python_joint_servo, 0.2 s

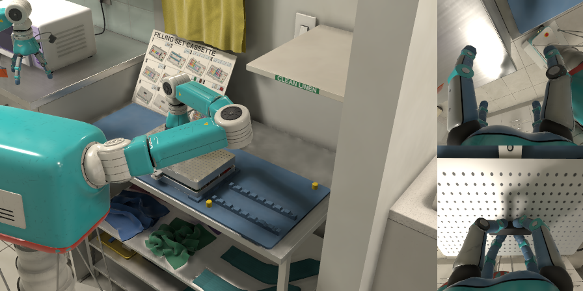R joints 87 80 -67 122 -77 91 35, 402 -293 845, -3 -1 -100, -90 -44 3, 19, tips 0 -14 122, 15 0 122, 0 18 122, -18 0 122. L joints 100 69 -50 106 -65 114 -22, 410 249 1010, 0 0 -100, 0 -100 0, 126, tips 0 73 123, 73 0 123, 0 -73 123, -73 0 123. Torso joints 266. Base. Camera -911 -922 1789, 78 29 -55, 35 -94 0
right.servo_j([1.513, 1.400, -1.163, 2.125, -1.346, 1.582, 0.614])
right.gripper.move(0.019)
right.move_thumb(0.000, -0.014, 0.122)
right.move_index(0.015, 0.000, 0.122)
right.move_middle(0.000, 0.018, 0.122)
right.move_ring(-0.018, 0.000, 0.122)
left.servo_j([1.753, 1.200, -0.879, 1.855, -1.135, 1.987, -0.382])
left.gripper.move(0.126)
left.move_thumb(0.000, 0.073, 0.123)
left.move_index(0.073, 0.000, 0.123)
left.move_middle(0.000, -0.073, 0.123)
left.move_ring(-0.073, 0.000, 0.123)
torso.move(0.266)
base.move(0.000, 0.000, 0.000)

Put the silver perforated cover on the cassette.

right.servo_j([1.502, 1.398, -1.166, 2.130, -1.357, 1.572, 0.618])
right.gripper.move(0.004)
right.move_thumb(0.000, 0.012, 0.103)
right.move_index(-0.024, 0.002, 0.087)
right.move_middle(-0.001, -0.022, 0.086)
right.move_ring(0.022, 0.002, 0.086)
left.servo_j([1.753, 1.201, -0.879, 1.856, -1.135, 1.986, -0.382])
